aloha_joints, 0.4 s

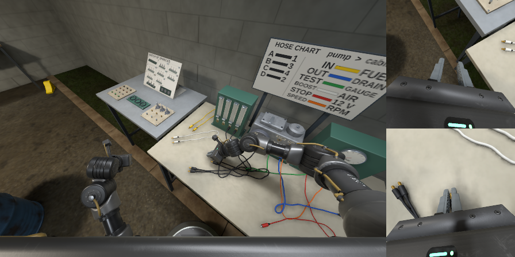R joints 53 32 -84 91 -37 -22 68, 541 -99 18, 30 49 -82, 85 -53 0, 6. L joints -1 -10 26 134 -31 -90 11, 451 343 140, 62 18 -77, 18 -98 -8, 31. Torso joints 873. Base. Head 0 48. Camera 129 0 718, 67 0 -74, 0 -100 0
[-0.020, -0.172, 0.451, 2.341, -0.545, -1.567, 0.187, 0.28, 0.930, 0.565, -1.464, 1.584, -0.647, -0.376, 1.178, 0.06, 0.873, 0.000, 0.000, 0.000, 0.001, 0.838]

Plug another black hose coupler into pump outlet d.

[-0.021, -0.171, 0.451, 2.341, -0.546, -1.566, 0.188, 0.28, 0.939, 0.483, -1.464, 1.522, -0.629, -0.452, 1.264, 0.00, 0.874, 0.000, 0.000, 0.000, 0.001, 0.838]
